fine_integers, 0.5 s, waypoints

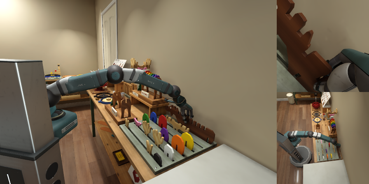R 367 -721 852, -16 -12 -98, 61 -79 0, 4, tips 15 37 125, 25 56 126, 6 56 125. Base. Camera -465 -538 1254, 95 16 -26, 18 -98 3
36697,-72123,85240,29007,9926,-2950,389,1506,3704,12452,2461,5553,12605,604,5633,12480,0,0,0

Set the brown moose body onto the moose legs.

32085,-71265,93424,29257,9212,-2993,0,1623,5336,11850,2221,4587,12256,559,4957,12150,8,0,-3
